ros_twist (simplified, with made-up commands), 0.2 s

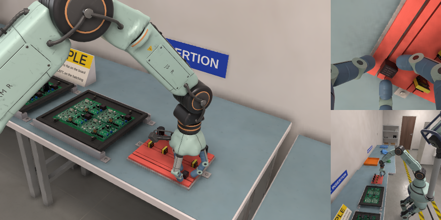R 472 -228 33, 0 0 -100, 100 0 0, 31, tips 0 -24 146, 21 11 146, -21 12 146. Base. Camera -161 -539 682, 72 44 -54, 54 -84 4

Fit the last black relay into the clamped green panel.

twist: {linear: {x: 0.000, y: -0.002, z: -0.002}, angular: {x: 0.00, y: 0.00, z: 0.00}}
gripper: {position: 0.020}
thumb: {thumb_x: 0.000, thumb_y: 0.040, thumb_z: 0.000}
index: {index_x: -0.035, index_y: -0.018, index_z: 0.000}
middle: {middle_x: 0.038, middle_y: -0.018, middle_z: 0.000}
cmd_vel: {linear: {x: 0.000, y: 0.000}, angular: {z: 0.00}}
